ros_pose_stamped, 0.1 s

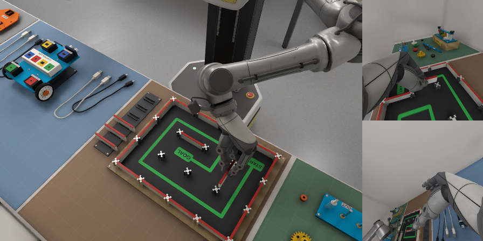R 597 -246 343, 15 97 -19, 98 -17 -10, 104, tips 9 -10 133, 25 112 135, 7 113 135, -11 113 131. L 689 408 76, 47 7 -88, 4 -100 -6, 0, tips 17 -43 134, 18 -58 135, 7 -48 68, -11 -47 60. Base. Camera 996 495 739, -45 -34 -82, -58 82 -2
right_pose: {position: {x: 0.5966, y: -0.2455, z: 0.3428}, orientation: {x: -0.610, y: -0.472, z: -0.460, w: 0.440}}
right_gripper: {position: 0.1037}
right_thumb: {thumb_x: 0.0088, thumb_y: -0.0100, thumb_z: 0.1331}
right_index: {index_x: 0.0249, index_y: 0.1122, index_z: 0.1349}
right_middle: {middle_x: 0.0065, middle_y: 0.1127, middle_z: 0.1353}
right_ring: {ring_x: -0.0114, ring_y: 0.1131, ring_z: 0.1313}
left_pose: {position: {x: 0.6894, y: 0.4077, z: 0.0759}, orientation: {x: -0.970, y: -0.012, z: -0.241, w: 0.035}}
left_gripper: {position: 0.0000}
left_thumb: {thumb_x: 0.0173, thumb_y: -0.0427, thumb_z: 0.1336}
left_index: {index_x: 0.0176, index_y: -0.0581, index_z: 0.1352}
left_middle: {middle_x: 0.0069, middle_y: -0.0484, middle_z: 0.0682}
left_ring: {ring_x: -0.0107, ring_y: -0.0469, ring_z: 0.0604}
base: {forward: 0.0000, left: 0.0000, turn_left: 0.000}

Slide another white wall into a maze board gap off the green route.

right_pose: {position: {x: 0.5966, y: -0.2457, z: 0.3427}, orientation: {x: -0.610, y: -0.472, z: -0.460, w: 0.440}}
left_pose: {position: {x: 0.6879, y: 0.4050, z: 0.0721}, orientation: {x: -0.970, y: -0.012, z: -0.241, w: 0.035}}
left_thumb: {thumb_x: 0.0211, thumb_y: -0.0744, thumb_z: 0.1174}
left_index: {index_x: 0.0246, index_y: -0.0269, index_z: 0.1177}
left_middle: {middle_x: 0.0069, middle_y: -0.0478, middle_z: 0.0684}
left_ring: {ring_x: -0.0107, ring_y: -0.0462, ring_z: 0.0607}
base: {forward: 0.0001, left: 0.0000, turn_left: 0.000}
